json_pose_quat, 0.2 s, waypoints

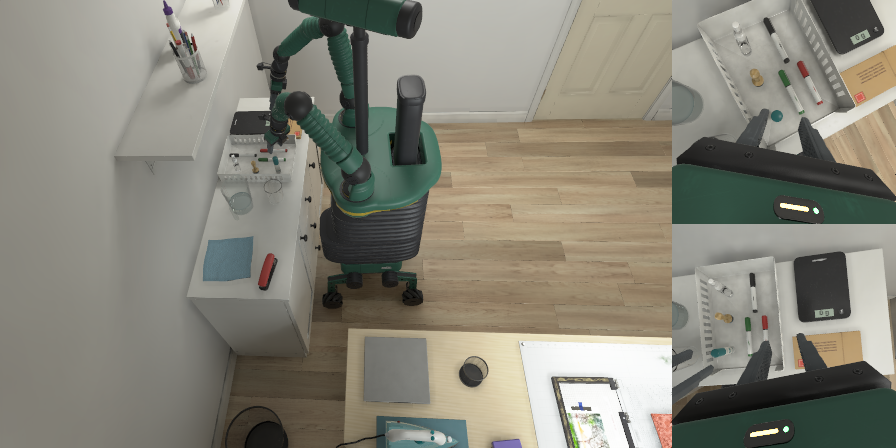R 432 -348 241, 33 2 -94, 6 -100 0, 42. L 418 -142 168, 26 -25 -93, -69 -73 0, 50. Base. Camera 64 1218 1544, 5 -56 -83, -100 1 -7
{"right": {"position": [0.432, -0.348, 0.241], "rotation": [0.006, -0.985, -0.031, -0.167], "gripper": 0.042}, "left": {"position": [0.418, -0.142, 0.168], "rotation": [0.069, 0.913, -0.363, 0.172], "gripper": 0.050}, "base": [0.000, 0.000, 0.000]}

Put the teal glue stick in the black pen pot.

{"left": {"position": [0.421, -0.137, 0.145], "rotation": [0.068, 0.915, -0.359, 0.171]}}
